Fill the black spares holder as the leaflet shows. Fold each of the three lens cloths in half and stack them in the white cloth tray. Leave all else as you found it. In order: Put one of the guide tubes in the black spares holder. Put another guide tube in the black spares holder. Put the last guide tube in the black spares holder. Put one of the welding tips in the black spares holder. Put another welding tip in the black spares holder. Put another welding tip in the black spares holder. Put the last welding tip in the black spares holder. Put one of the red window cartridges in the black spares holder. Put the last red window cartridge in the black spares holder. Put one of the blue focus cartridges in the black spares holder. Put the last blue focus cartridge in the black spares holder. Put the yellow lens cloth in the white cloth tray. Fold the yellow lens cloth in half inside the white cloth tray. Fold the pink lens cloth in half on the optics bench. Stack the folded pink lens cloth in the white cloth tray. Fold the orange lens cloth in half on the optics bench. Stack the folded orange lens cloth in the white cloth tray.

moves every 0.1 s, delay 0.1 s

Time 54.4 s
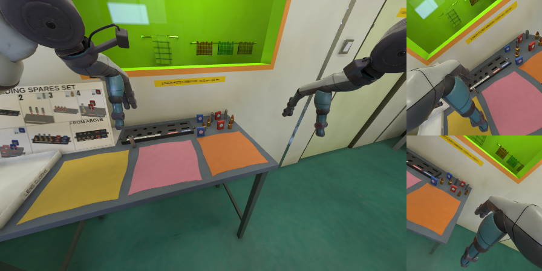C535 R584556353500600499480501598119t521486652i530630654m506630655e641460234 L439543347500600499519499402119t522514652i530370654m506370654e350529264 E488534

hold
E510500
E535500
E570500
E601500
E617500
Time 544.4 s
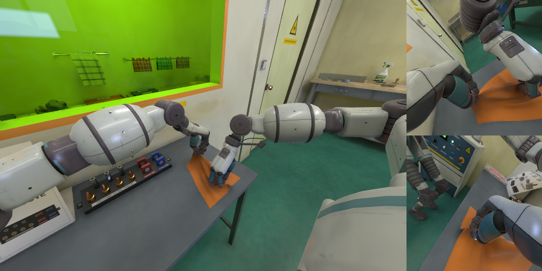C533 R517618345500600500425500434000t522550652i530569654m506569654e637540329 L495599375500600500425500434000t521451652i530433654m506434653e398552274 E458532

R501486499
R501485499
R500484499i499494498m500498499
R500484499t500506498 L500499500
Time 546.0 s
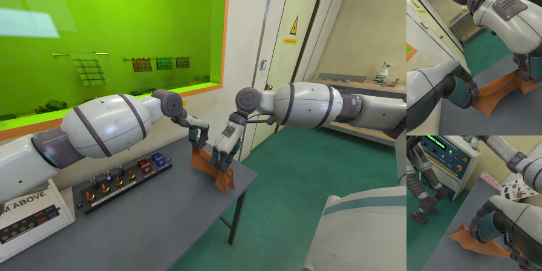C533 R518593344500600500425500434000t522550653i529569654m506567653e640537326 L494590375500600500425500434000t521451652i530433654m506434653e398548274 E458532

R501490500 L500493500
R501493500 L500495499
R500495500
L499498500
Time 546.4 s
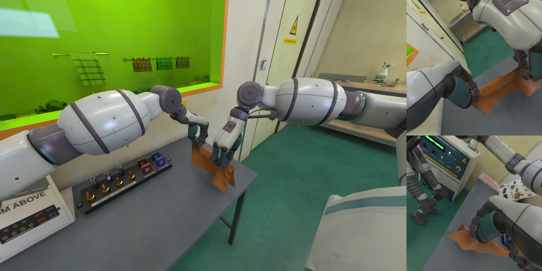C533 R519589344500600500424500435000t522550653i529569654m506567653e640536325 L494587375500600500425500434000t521451652i530433654m506434653e397547274 E458532

R500499500
hold
hold
hold
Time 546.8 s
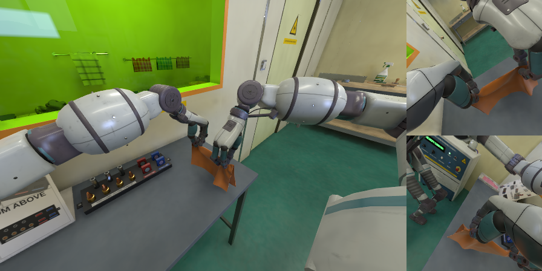C533 R519589343500600500424500435000t522550653i529569654m506567653e640536325 L493587375500600500425500434000t521451652i530433654m506434653e397546274 E458532

hold
hold
hold
hold
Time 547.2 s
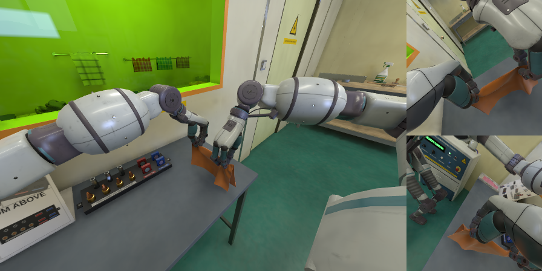C533 R519589343500600500424500435000t522550653i529569654m506567653e640536325 L493587375500600500425500434000t521451652i530433654m506434653e397546274 E458532

hold
hold
hold
hold
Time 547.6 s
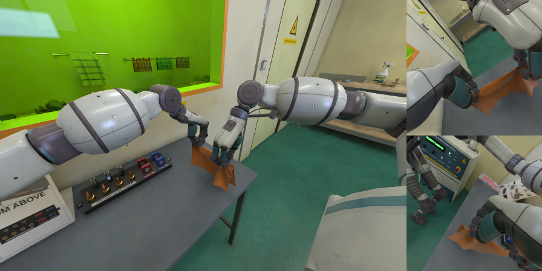C533 R519589343500600500424500435000t522550653i529569654m506567653e640536325 L493587375500600500425500434000t521451652i530433654m506434653e397546274 E458532

hold
hold
hold
hold
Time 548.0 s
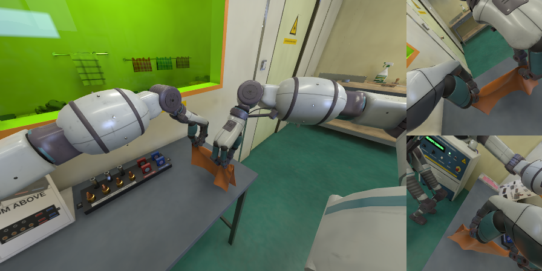C533 R519589343500600500424500435000t522550653i529569654m506567653e640536326 L493587375500600500425500434000t521451652i530433654m506434653e397546274 E458532

hold
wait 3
E504501
E520504
E547508
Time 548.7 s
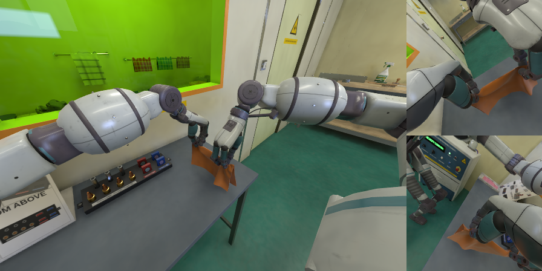C533 R519589343500600500424500435000t522550653i529569654m506567653e641536325 L494587375500600500424500435000t521451652i530433654m506434653e398546275 E458532

E580513
E612517
E639521
E657524
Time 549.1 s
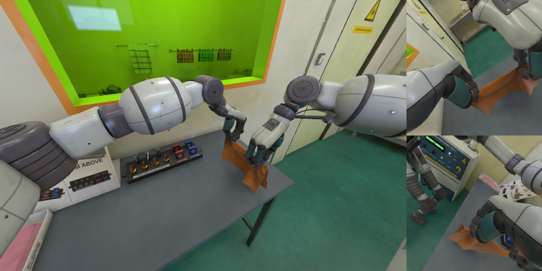C536 R555587331500600500407500462000t522550653i529569654m506567653e664535275 L541586368500600500408500462000t521451652i530433654m506434653e417545304 E477535

E666526
R500500500500500499500 E665526
E654524
E634521
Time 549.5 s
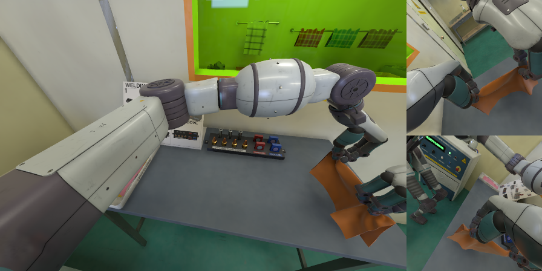C541 R606585274500600500404501528000t522550653i529569654m506567653e657533162 L618583312500600500404500527000t521451652i530433654m506434653e482543337 E515541

E606516
E572511
hold
hold
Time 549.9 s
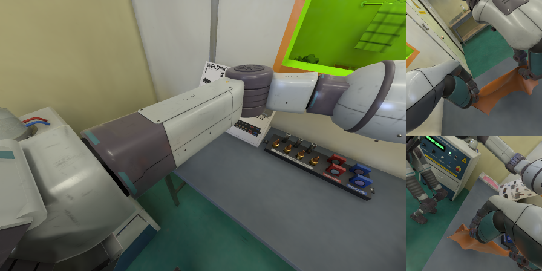C545 R615584224500600499424501566000t522550653i529569654m506567653e615532101 L642582253500600500424500565000t521451652i530433654m506434653e529541334 E540545

hold
hold
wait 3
R499500501 L499500501
R497500502 L497500502
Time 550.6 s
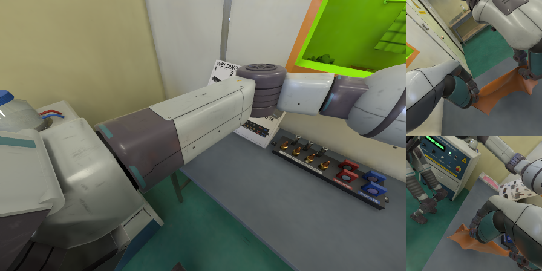C546 R615584220500600499427501568000t522550653i529569654m506567653e610531097 L643582248500600500427500568000t521451652i530433654m506434653e533541333 E542545

R495499504 L495500504e495498505
R494499506 L494499506e493497507
R492499509 L492499508e492498508
R490499510 L490500510e490501510
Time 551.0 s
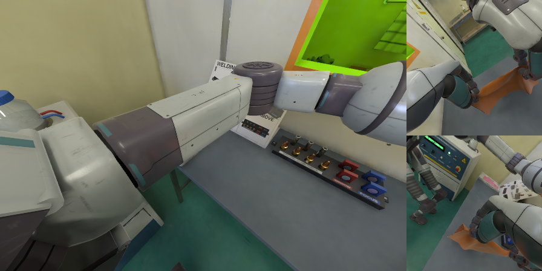C546 R613583222500600499427501568000t522550653i529569654m506567653e611532098 L641581250500600500427500568000t521451652i530433654m506434653e531541335 E542545

R488499512 L488499512e487502512
R486499513 L486499513499500500500e486502513
R484498516500500499500 L484498515e483501515
R482498517 L483498517e480501517
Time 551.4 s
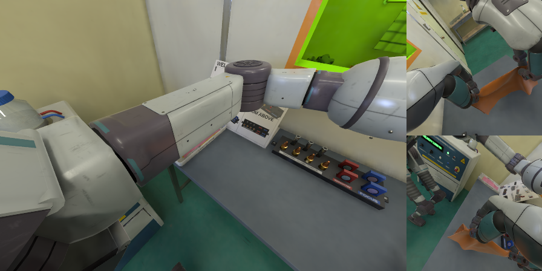C546 R608583227500600499427501568000t522550653i529569654m506567653e614534101 L636581255501600499427501568000t521451652i530433654m506434653e526541339 E542545

R480497520 L481497520e478501518
R479497521500500500500 L479498521499501500500e477502518
R476497523 L476498523
R475497525 L474498525499500499500
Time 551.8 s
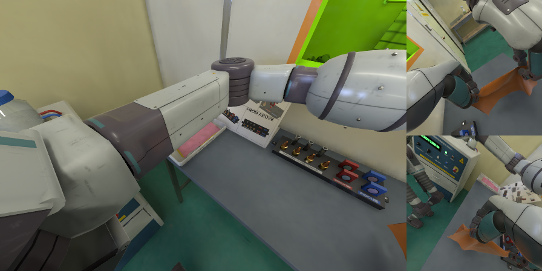C546 R600582234502600499427502568000t522550653i529569654m506567653e619537108 L628580263501600499427502568000t521451652i530433654m506434653e518542346 E542545

R473497526500500499500e519509530 L473497526
R473497527499500499500e520507533 L473498527
R472497527e520507537 L473497527
R472498526e518510539 L473498526499500500500
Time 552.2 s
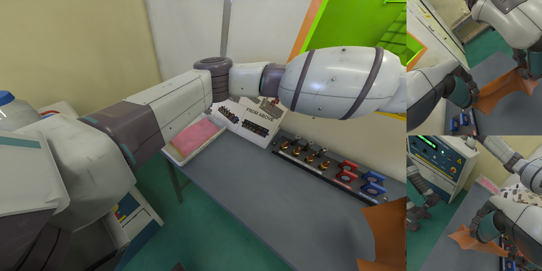C546 R589581245503600498427504568000t522550653i529569654m506567653e627541120 L618580273503600498427503568000t521451652i530433654m506434653e506544354 E542545

R473498526500500500500e517510541 L473499526
R473496527 L474496527
R472498527500500499500 L473498527499500500500
R472497526 L473497527
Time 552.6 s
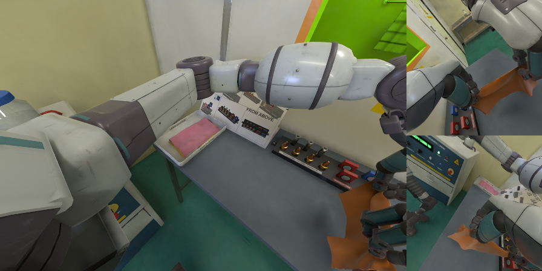C546 R578580256503600497427504568000t522550653i529569654m506567653e635545136 L607579284503600497427504568000t521451652i530433654m506434653e492545361 E542545

R472499526 L472500526e465502512
R473499527500500500500e511503547 L472500526e467501510
R473500527e509501549 L473500526499500500500e465502509
R472500526500500499500 L473501526e465505508
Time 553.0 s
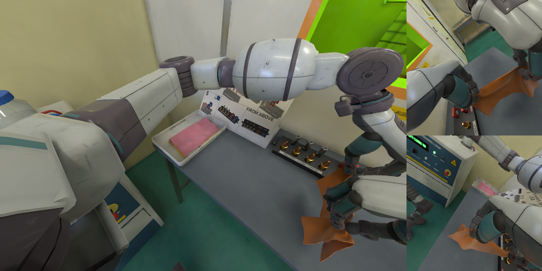C546 R567579267504600496427506568000t522550653i529569654m506567653e640547155 L596578295504600497427505568000t521451652i530433654m506434653e478546366 E542545

R472501526500500499500 L472502526e464504507
R472502526 L472502526500501500500e464504506
R472502526500500500500 L472502526e464504505
R472502526 L472503526499500500500e463504504
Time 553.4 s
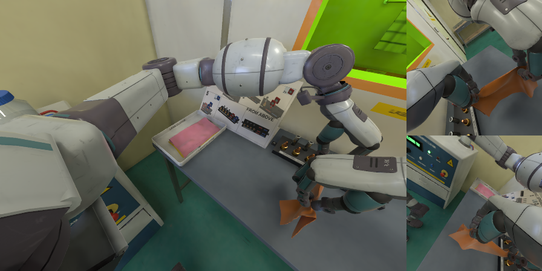C546 R555580279505600495427507568000t522550653i529569654m506567653e642548180 L584579307505600496428507569000t521451652i530433654m506434653e460548370 E542545

R472502526500500500500 L472503525e463504503
R472502526500500499500 L472502526499500500500e463503502
R472502526500500499500 L473502526e464503501
R472502526 L472502526500500499500e465502499
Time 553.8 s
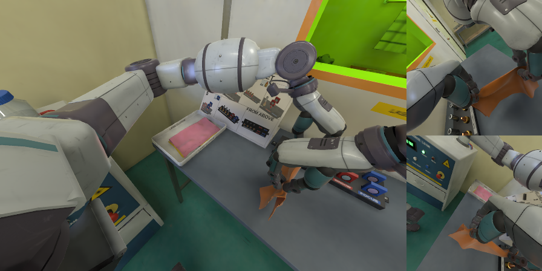C546 R545580288506600494427508568000t522550653i529569654m506567653e641548195 L574579316506600494428508568000t521451652i530433654m506434653e449549370 E542545

R472503526500500500500 L472503525e466502498
R472503525500500499500 L472503525499500500500e467503497
R472504526 L472505525e468501497
R472505526 L473506526499500500500
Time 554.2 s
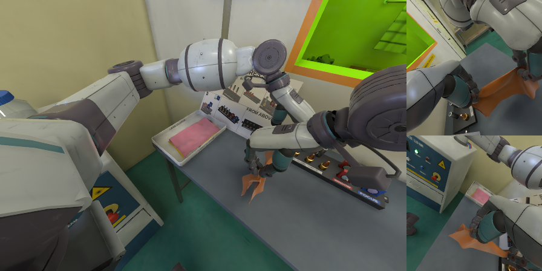C546 R534582298507600494428510568000t522550653i529569654m506567653e638548213 L563581326507600493428510568000t521451652i530433654m506434653e435551370 E542545

R473508525500500500500 L473508525
R474509525 L474509525
R474513524500500499500 L474513524500500500500
R474515524500500499500 L474515523499500500500
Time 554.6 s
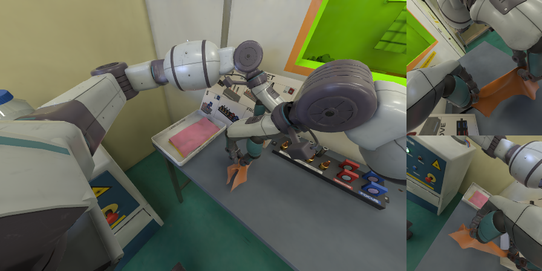C546 R523585309508599493428510568000t522550653i529569654m506567653e631549230 L552584337508599493428511568000t521451652i530433654m506434653e422551368 E542545

R475516523e481504531 L475516523e473501492
R476516523500500500500 L476516523e476499493
R477514521500500500500 L477514521500500499500e476500492
R478513520 L478513519e480501493
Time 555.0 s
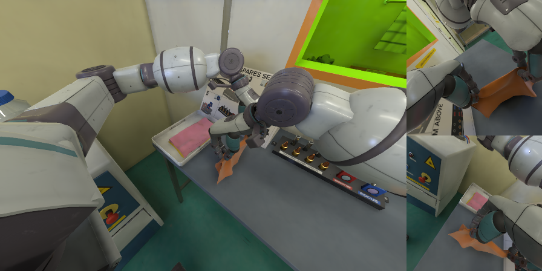C546 R513591318509599492428512568000t522550653i529569654m506567653e624551243 L542590346508599492428512568000t521451652i530433654m506434653e411552365 E542545

R480509519 L480509519
R482509517500500499500 L482509517
R484506515 L484506515
R485506513 L485506514499501500500
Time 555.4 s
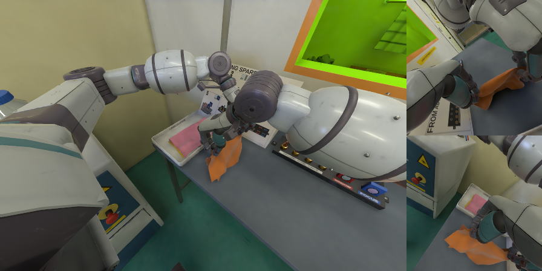C546 R506595325510599491428513568000t522550653i529569654m506567653e617553253 L535594353509599491428513568000t521451652i530433654m506434653e403553362 E542545

R487504511 L487505512
R489504511 L489504510
R491502509 L492502508
R493502507 L493502507
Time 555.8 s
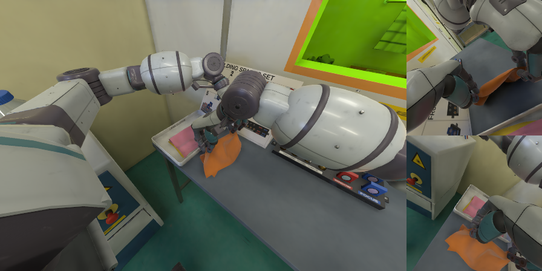C546 R500597330510599491428513568000t522550653i529569654m506567653e612554258 L530596358510599490429514569000t521451652i530433654m506434653e399553361 E542545

R496501504 L495502505
R497501503500500500500 L497501503
hold
L499500500
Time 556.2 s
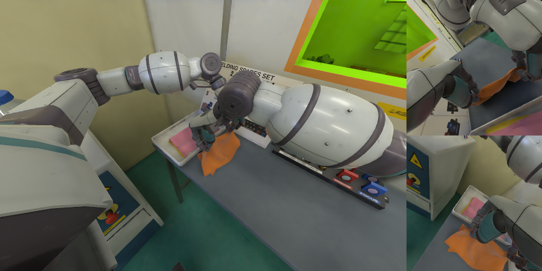C546 R499598332510599491428513568000t522550653i529569654m506567653e610555261 L528596360510599490429514569000t521451652i530433654m506434653e397553360 E542545

hold
hold
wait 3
R499498500 L500498501500500499500
R499495500499500499500 L500495501499499499500
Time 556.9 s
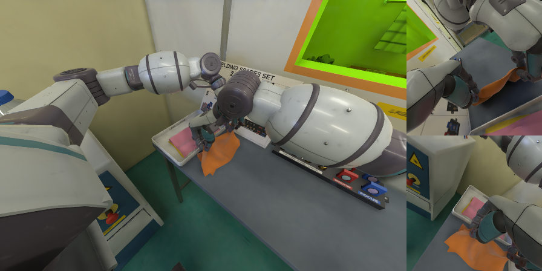C546 R499598332510599491428513568000t522550653i529569654m506567653e610555261 L528596360510599490429513569000t521451652i530433654m506434653e397553360 E542545

R499491500498500498500 L500491501499499499500
R499488501498501498500 L500487501498500498500
R500485501498501498500e497484506 L499485501498500498500e498494500
R499484501498500498500e497482506 L499484501498500498500
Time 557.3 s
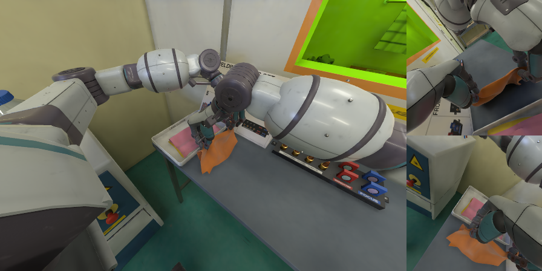C546 R498594332512599489429516568000t522550653i529569654m506567653e609552263 L528592360512599489429517568000t521451652i530433654m506434653e397552360 E542545

R499484501498500498500 L499484501498500498500
R498486500498500498500 L500486501498500498500
R499489500498500499500 L500490501498500498500
R500493500498500499500 L500493501
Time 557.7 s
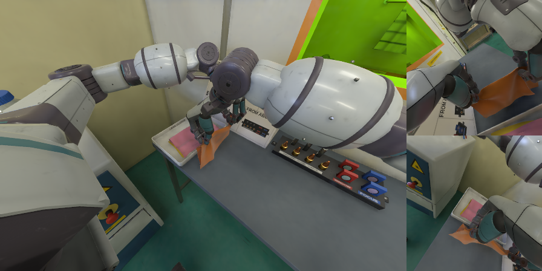C546 R498587332515598486429520568000t522550653i529569654m506567653e607545265 L528586360515598486429521567000t521451652i530433654m506434653e396550360 E542545

R501497501 L500496500
hold
R500499500
hold
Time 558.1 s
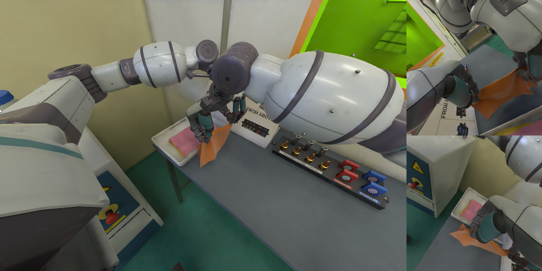C546 R498586332515598485429521568000t522550653i529569654m506567653e606544266 L528585360515598485429521567000t521451652i530433654m506434653e396550360 E542545

hold
hold
hold
hold
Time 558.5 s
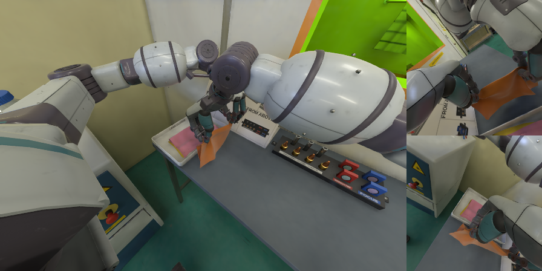C546 R498586332515598485429521568000t522550653i529569654m506567653e606544266 L528585360515598485429521567000t521451652i530433654m506434653e396550360 E542545

hold
hold
hold
hold
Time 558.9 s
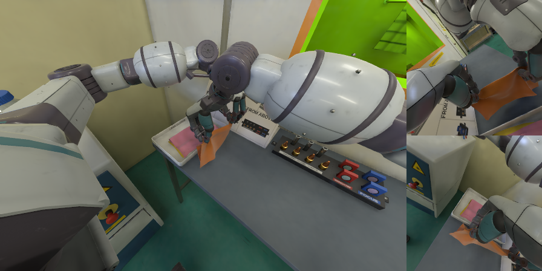C546 R498586332515598485429521568000t522550653i529569654m506567653e606544266 L528585360515598485429521567000t521451652i530433654m506434653e396550360 E542545

hold
hold
hold
hold
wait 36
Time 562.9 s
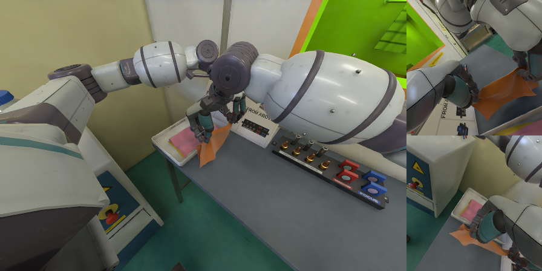C546 R498586332515598485429521568000t522550653i529569654m506567653e606544266 L528585360515598485429521567000t521451652i530433654m506434653e396550360 E542545

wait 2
R500500501499500502500 L499500500501500499500
R500500501497500504500 L499500500503500497500
R501501502494500506500 L498501500505500495500
R501501502491500508500 L498501499507500494500
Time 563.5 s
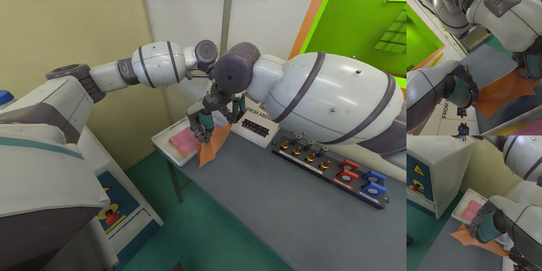C546 R498586332512598482429521567000t522550653i529569654m506567653e606546265 L527585360518598488430521568000t521451652i530433654m506434653e395550359 E542545

R502501503490500509500 L497501499508500493500
R501501503490500509500 L497501499508500493500
R501501503493500508500 L498501499506500494500
R501501502495500506500 L498500500504500496500
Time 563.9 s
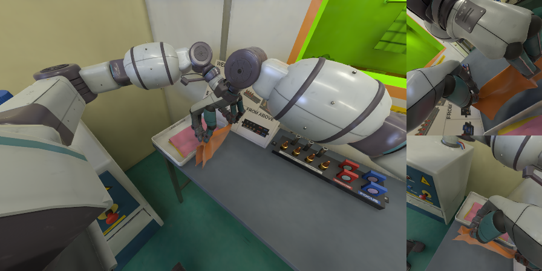C546 R498586333500595470426520564000t522550653i529569654m506567653e606552265 L527586361527596498431520570000t521451652i530433654m506434653e389549357 E542545

hold
L500500500
hold
hold
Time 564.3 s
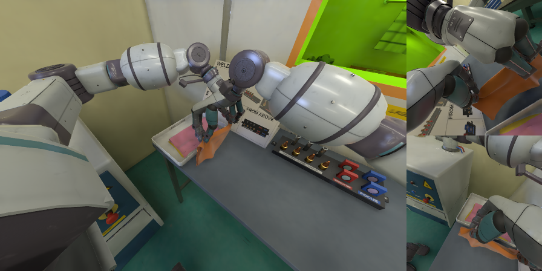C546 R498587333496594467425519564000t522550653i529569654m506567653e606555264 L527586361529596500432520570000t521451652i530433654m506434653e387549355 E542545

hold
R500500500499500500500
hold
hold
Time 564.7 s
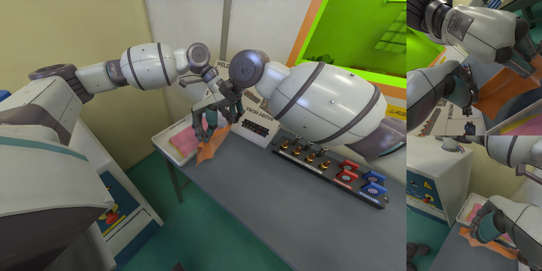C546 R498587333496594466425520564000t522550653i529569654m506567653e606555265 L527586361529596500432521570000t521451652i530433654m506434653e387549356 E542545

hold
hold
hold
hold
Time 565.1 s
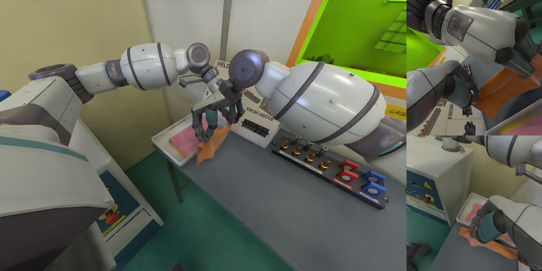C546 R498587333496594466425520563000t522550653i529569654m506567653e606555265 L527586361529596500432521570000t521451652i530433654m506434653e387549355 E542545

hold
hold
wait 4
R499502500 L499501500
R498503501 L499503501
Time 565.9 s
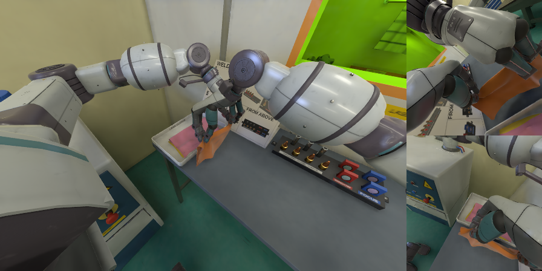C546 R498587333496594466425520563000t522550653i529569654m506567653e606555265 L527586361529596500432521570000t521451652i530433654m506434653e387549355 E542545

R497505502 L498505502
R497507503500499499500 L496507504
R495509505 L494508506500500499500
R492509507 L492508508
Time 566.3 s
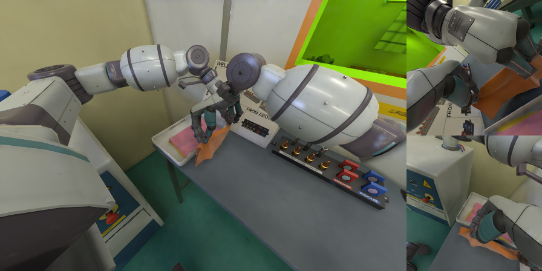C546 R497589334497594466425520563000t522550653i529569654m506567653e605556265 L525588362529596500432521570000t521451652i530433654m506434653e386549355 E542545

R490507509499500500500e490500509 L490506509499500499500
R489505510499500499500e490495510 L489505510
R489503511e488496511 L489504510
R488504511 L488504510
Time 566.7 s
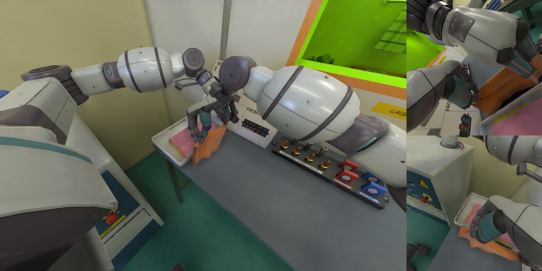C546 R493591337498594465425522562000t522550653i529569654m506567653e601556269 L522590365531595499432522570000t521451652i530433654m506434653e383549353 E542545

R489505510500500500500 L489505510
R488506510499500499500 L489506510499500500500
R489507510 L490507510
R489507510e489491510 L489507511499500499500
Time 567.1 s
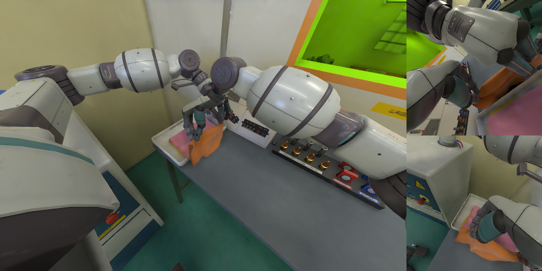C546 R489594342499593464425523562000t522550653i529569654m506567653e596556273 L517592370531595498432523570000t521451652i530433654m506434653e381548352 E542545

R490508510e493480509 L489508510
R490507510500499500500e493474509 L489507510
R489508509e491478509 L490508509
R490508510500500499500e489487509 L490508509500501500500
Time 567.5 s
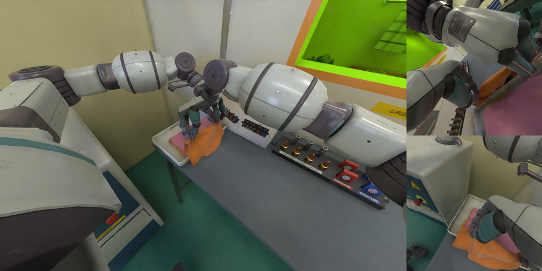C546 R484597346500593463425524561000t521550652i529569654m506567653e592550277 L513595374532595498433524570000t521451652i530433654m506434653e379548351 E542545

R490509509e488496509 L490510509499501499500
R490509510499500499500 L490509510
R490508510 L490508510
R490508509 L490507509
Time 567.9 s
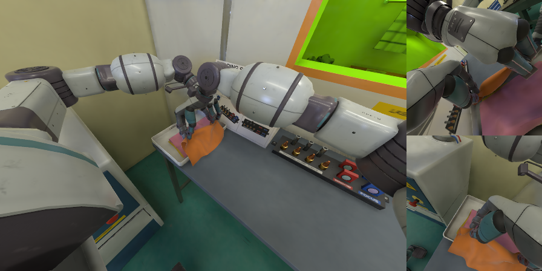C546 R480600350501593462425526561000t521550652i529569654m506567653e587547281 L509599377533594496434526570000t521451652i530433654m506434653e377548350 E542545

R491507509 L490508509500500500500
R491507508500500500500 L491507508
R491506508 L492506507
R493505506500500499500 L493504507499500500500
